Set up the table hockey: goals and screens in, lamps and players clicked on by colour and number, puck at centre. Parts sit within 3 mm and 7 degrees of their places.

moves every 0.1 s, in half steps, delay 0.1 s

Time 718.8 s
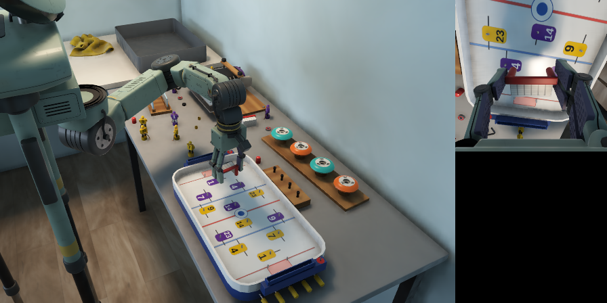C535 R499675478500600500418500443066e451633552

hold
R508498483500492500500
R515496468500484500500
R519496461500474500500
R515498466500466500500
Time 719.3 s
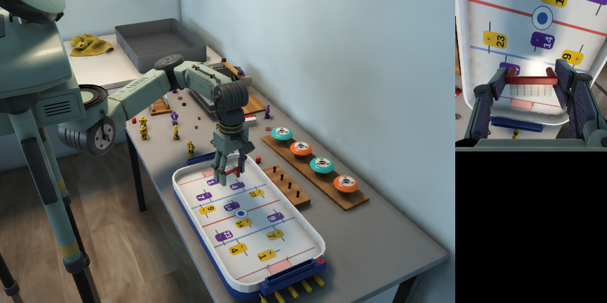C535 R501675473500600500422500437066e454632550

R513498470500462500500e525482481
R513496470500460500500e523478480
R515496470500460498500e523482480
R515498470500460500500e523484480
R514498472498462500500
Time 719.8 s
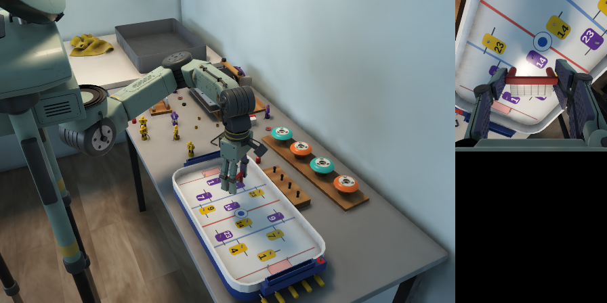C535 R504674465500600500449501414066e461628545

R514498472498462500500
R512496472500462500500
R513496470500460500500
R515496470500460500500e519480478
R514498472500462500500
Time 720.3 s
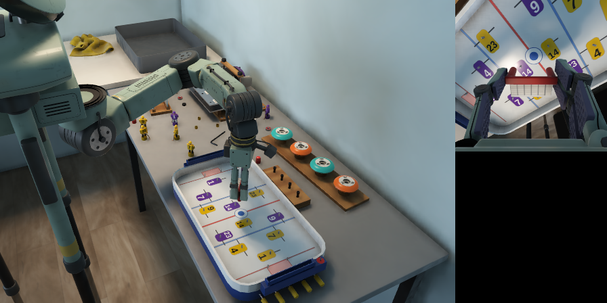C535 R508673458500600500482500402066e467624539

R512498472500462498500
R512498472500462498500
R512496472500462500500
R515496470498460500500e518484473
R515498470500460500500e516480475
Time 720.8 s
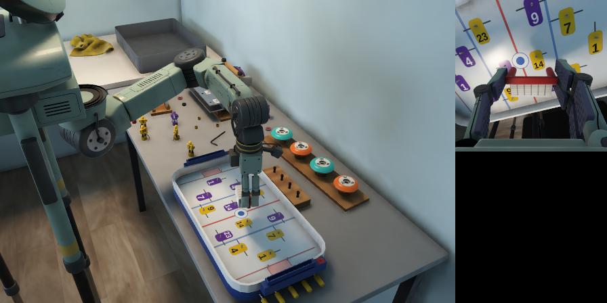C535 R511673451500600500517500401066e472621533

R514498472500462500500
R512498472500462500500
R512496472498462500500
R513496470498460500500
R515496470500460500500e514482472
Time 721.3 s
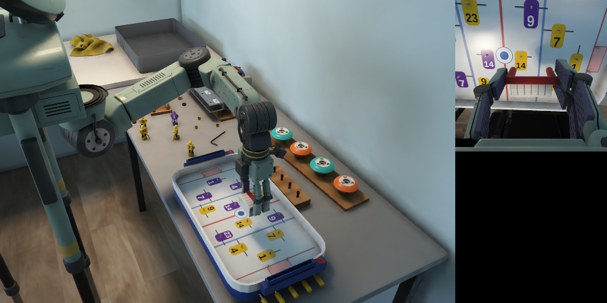C535 R515672443500600500550500413066e477617526

R515498470500462500500e513478470
R515498470500462498500e512484472
R512498472500460500500e514492472
R512496472500460500500e512488472
R513498470500462500500
